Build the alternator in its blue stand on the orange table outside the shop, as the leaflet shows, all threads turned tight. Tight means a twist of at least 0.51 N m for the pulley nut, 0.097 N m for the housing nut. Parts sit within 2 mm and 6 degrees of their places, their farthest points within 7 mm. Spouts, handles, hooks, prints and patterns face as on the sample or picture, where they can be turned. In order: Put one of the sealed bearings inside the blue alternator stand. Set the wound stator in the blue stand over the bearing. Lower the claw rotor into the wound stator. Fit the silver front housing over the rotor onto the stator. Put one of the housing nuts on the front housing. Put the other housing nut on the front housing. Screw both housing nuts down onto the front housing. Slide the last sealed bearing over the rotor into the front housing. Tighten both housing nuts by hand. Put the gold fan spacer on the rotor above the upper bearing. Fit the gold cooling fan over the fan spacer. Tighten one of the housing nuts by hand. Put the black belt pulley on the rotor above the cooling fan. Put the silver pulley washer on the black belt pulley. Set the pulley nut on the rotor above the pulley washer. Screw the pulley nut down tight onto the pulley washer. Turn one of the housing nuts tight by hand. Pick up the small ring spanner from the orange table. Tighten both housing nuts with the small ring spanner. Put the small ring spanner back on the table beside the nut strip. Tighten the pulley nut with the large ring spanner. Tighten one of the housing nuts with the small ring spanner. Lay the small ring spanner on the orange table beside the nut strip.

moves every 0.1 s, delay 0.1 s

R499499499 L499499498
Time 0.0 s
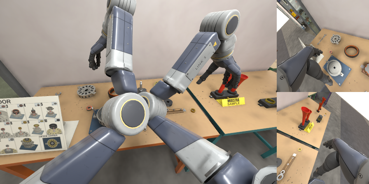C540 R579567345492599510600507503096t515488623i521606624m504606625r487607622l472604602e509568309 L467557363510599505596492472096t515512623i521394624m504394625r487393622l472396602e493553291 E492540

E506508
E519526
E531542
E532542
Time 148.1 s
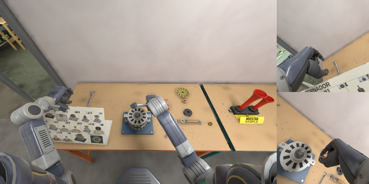C550 R514648341501600504500496600000t514535625i516556626m507545563r490542556l478542551e559633259 L404626345500592540500540408020t515478625i515429625m506456574r490460566l479461560e432633244 E500550

R446489498500506501500
R445492498500507501500
R451505498500507501500t503513496r500501499
R463524498500506500500
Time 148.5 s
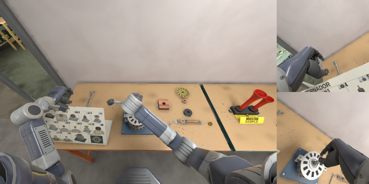C550 R490644341501600504509496600000t514535625i516556626m507545563r490542556l478542551e549626276 L404627345500592540500540408020t515478625i515429625m506456574r490460566l479461560e432633244 E500550

R479537499500505500500
R492539499500504501500
R500535499500503501500
R503528499
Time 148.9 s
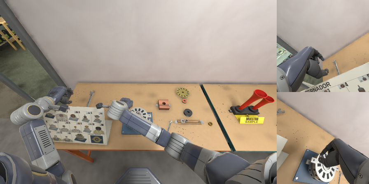C550 R479657341502600503517496599000t515535625i516556626m507545563r490543556l478542551e543625278 L404627345500592540501540408020t515478625i515429625m506456574r490460566l479461560e433633244 E500550

R502519498
R501508498
hold
R501499499
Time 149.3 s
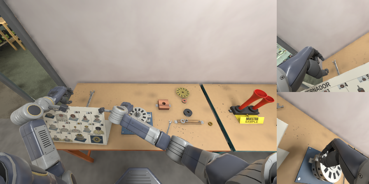C550 R479666341501600503518496598000t515535625i516556626m507545563r490543556l478542551e543626276 L404627345500592540500540408020t515478625i515429625m506456574r490460566l479461560e432633244 E500550

hold
hold
hold
R503499499
hold
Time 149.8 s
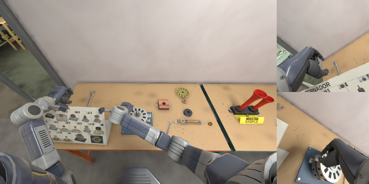C550 R479666341501600503518496598000t515535625i516556626m507545563r490543556l478542551e543626276 L404627345500592540500540408020t515478625i515429625m506456574r490460566l479461560e432633244 E500550

hold
hold
R501504499
R501508498
R501508498
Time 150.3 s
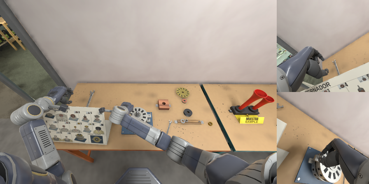C550 R479667341501600504518496598000t515535625i516556626m507545563r490543556l478542551e544626275 L404627345500592540500540408020t515478625i515429625m506456574r490460566l479461560e432633244 E500550

R501506498
hold
R501500499
hold
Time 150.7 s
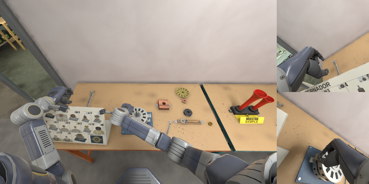C550 R479670340501600503518496598000t515535625i516556626m507545563r490543556l478542551e544626275 L404627345500592540500540408020t515478625i515429625m506456574r490460566l479461560e432633244 E500550

hold
Rt500506498i501493498
Rt500501500i500499500
Rt500498500i500501500
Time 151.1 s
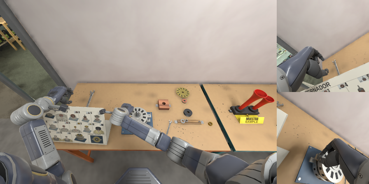C550 R479670341501600503518496598000t515535625i516556626m507545563r490543556l478542551e544626275 L404627345500592540500540408020t515478625i515429625m506456574r490460566l479461560e432633244 E500550

R501498499t500497500i500502500
R501494499t501497500i500504500e502498504
R501488499t500494499i499509499m500500502r500499502l500499501
R501485499t500497499i499507499m500497504r500498506l501497503
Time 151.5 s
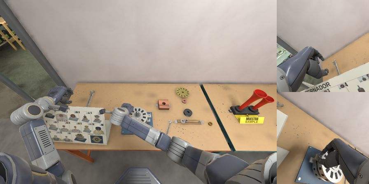C550 R479669341501600504518496598005t515532625i516558626m507545563r490543556l478542551e544626275 L404627345500592540500540408020t515478625i515429625m506456574r490460566l479461560e432633244 E500550

R501485499m500500505r500499504l501498505
R501490499i500501500m500500504r500498504
Ri500499500m500500502r500498503l500500502
Rm499501504r500498503l500500502
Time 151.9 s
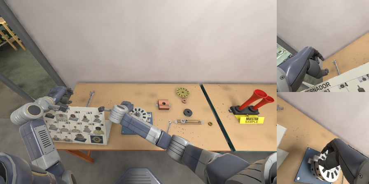C550 R479663341501600504518496598011t515529624i515565625m507544568r490541561l479539555e544625277 L404627345500592540500540408020t515478625i515429625m506456574r490460566l479461560e432633244 E500550

Rr500500502
R501497499t500502500i500499500m500500505r500501503l501500503
R501485499500499500500t500503500i500496499m500499503r500501502
R502471499500498500500t500501501i500499500
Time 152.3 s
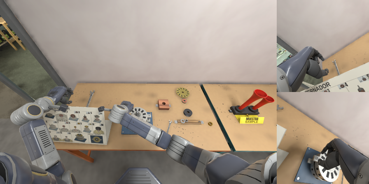C550 R479662340501600503518496598009t515530624i515564625m506544573r490540565l479539558e544625277 L404627345500592540500540408020t515478625i515429625m506456574r490460566l479461560e432633244 E500550

R508460499500497500500t500502499i500497499
R517457498500497500500t500499500i500501500
R533471499500496500500t500499500
R548491499500496500500
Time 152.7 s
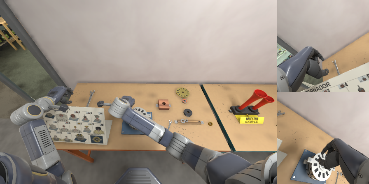C550 R483647340501600504514496599006t515531624i516562625m506543574r490540566l479539559e545624279 L404627345501592540500540408020t515478625i515429625m506456574r490460566l479461560e432633244 E500550

R555506499500496500500
R555513499500496500500
R554516499500497500500
R553516499500497500500
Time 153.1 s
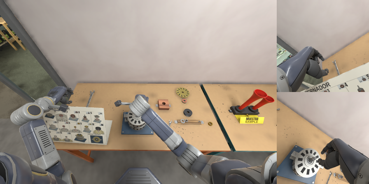C550 R504648341500600504508496600008t515530624i516563625m506543574r490540566l479539559e556631265 L404626345501592540500540408020t515478625i515429625m506456574r490460566l479461560e432633244 E500550

R552516499500497500500
R552517499500497500500
R553517499501497499500
R554516499501497499500
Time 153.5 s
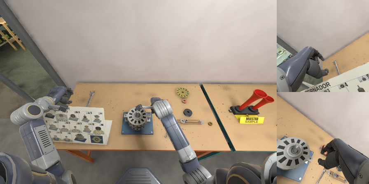C550 R527655341500600503503497600008t515530624i516563625m506543574r490540566l479539559e558634248 L404627345500592540500540408020t515478625i515429625m506456574r490460566l479461560e432633244 E500550

R553516499500497500500
R553516499500497500500
R553516499500497500500
R553516499500497500500
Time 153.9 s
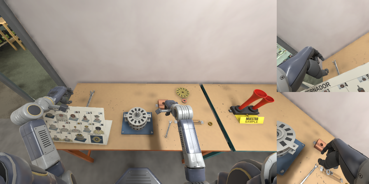C550 R549662341500600504499496600008t515530624i516563625m506543574r490540566l479539559e555635239 L404627345500592540500540408020t515478625i515429625m506456574r490460566l479461560e432633244 E500550

R553517499500497499500
R553516500500496499500
R552516500500496500500
R552516499500497500500
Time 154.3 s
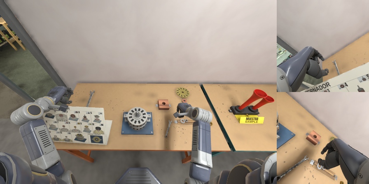C550 R572669341500600504494496600008t515530624i516563625m506543574r490540566l479539559e555635242 L404627345500592540500540408020t515478625i515429625m506456574r490460566l479461560e432633244 E500550

R553516499500497500500
R553515499501497499500e522497517
R552515499501497499500
R552516499500497500500
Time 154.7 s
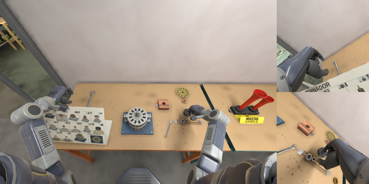C550 R595677342499600504489496599008t515530624i516563625m506543574r490540566l479539559e562634249 L404627345500592540500540408020t515478625i515429625m506456574r490460566l479461560e432633244 E500550

R551517499500496500500
R548517499500496499500
R534517499
R518516499500499500500
